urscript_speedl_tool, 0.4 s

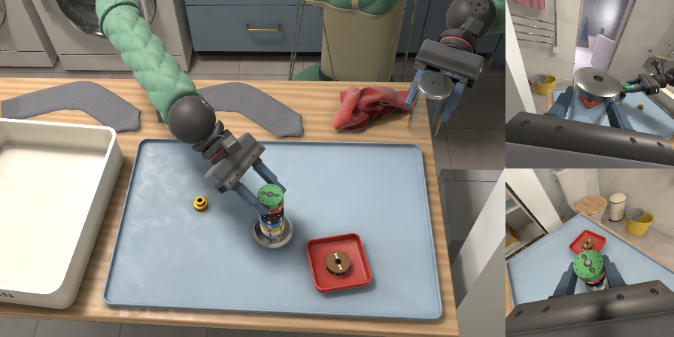R -18 884 555, 66 57 -48, -58 0 -81, 44. L 269 764 662, -49 26 -84, -86 0 50, 57. Camera 1023, -5 82 58, 100 6 0

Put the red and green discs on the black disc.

speedl(in_tool([-0.033, 0.001, 0.023, 0.00, 0.00, 0.00]), a=5) # right
rq_move(176) # right
speedl(in_tool([0.000, 0.000, 0.000, 0.00, 0.00, 0.00]), a=5) # left
rq_move(146) # left
